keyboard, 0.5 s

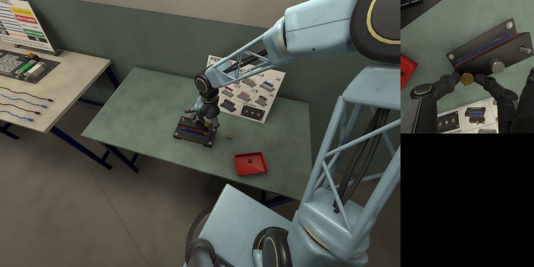R 32 676 461, 0 100 0, -67 0 74, 27, tips 0 -26 176, 30 124 157, 0 24 178, -30 124 157. Camera 821, 0 86 51, 100 0 0

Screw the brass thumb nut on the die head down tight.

> d1 f1 e40 x18 thumb 0 9 -4 index 0 -10 8 middle 0 -15 -6 ring 0 -10 8
